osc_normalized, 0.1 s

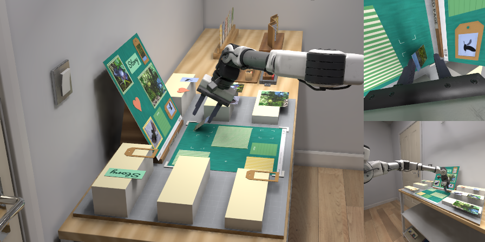R 890 -224 64, 45 -7 -89, 88 -16 45, 43. Base. Camera 870 1349 746, 5 -91 -41, -100 -4 -3

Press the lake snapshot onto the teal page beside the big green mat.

[-0.003, 0.002, -0.023, 0.016, 0.094, 0.000, 0.23, 0.000, 0.000, 0.000]
